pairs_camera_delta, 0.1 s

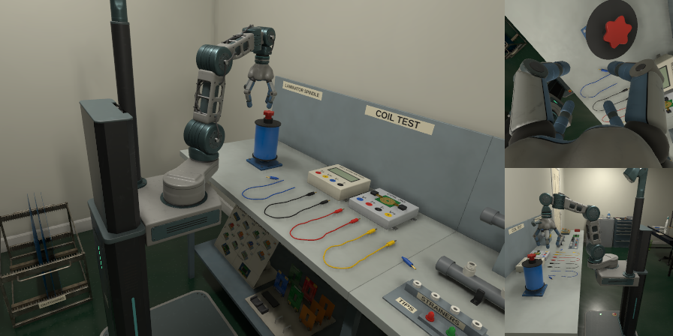R 28 -282 1419, -6 90 42, 72 33 -60, 92, tips 0 -55 157, 55 0 157, 0 56 157, -55 0 157. Base. Camera 649, 7 -91 -41

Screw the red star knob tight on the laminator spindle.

position x=-13 y=+1 z=-23 rotation rx=-0.5 ry=-0.1 rz=+0.2 grip=+1 thumb thumb_x=+0 thumb_y=+0 thumb_z=+0 index index_x=+1 index_y=+0 index_z=+0 middle middle_x=+0 middle_y=+1 middle_z=+0 ring ring_x=-1 ring_y=+0 ring_z=+0 | base forward=+0 left=+0 turn_left=+0.0
